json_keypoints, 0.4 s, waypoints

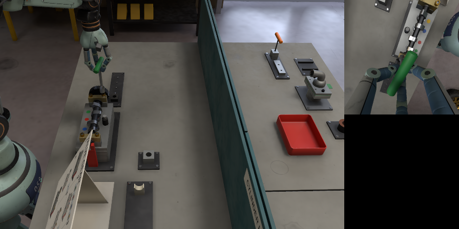R 308 259 269, 6 -14 -99, -98 18 -8, 4, tips 0 -12 147, 9 6 146, -5 4 146. Base. Camera 497 -758 977, 6 73 -68, 100 -6 3
{"arm": {"points": [300.9, 276.1, 387.5, 319.6, 256.6, 269.9, 296.3, 261.0, 267.9], "thumb": [0.0, -12.2, 146.7], "index": [9.4, 5.5, 146.4], "middle": [-5.4, 3.7, 145.9]}, "base": [0.0, 0.0, 0.000]}

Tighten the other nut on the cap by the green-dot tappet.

{"arm": {"points": [300.4, 273.8, 380.6, 321.1, 258.8, 262.9, 301.2, 257.8, 261.2], "thumb": [1.0, 2.0, 139.5], "index": [-2.1, -8.0, 136.9], "middle": [-2.0, -0.9, 143.3]}, "base": [0.0, -0.3, 0.000]}
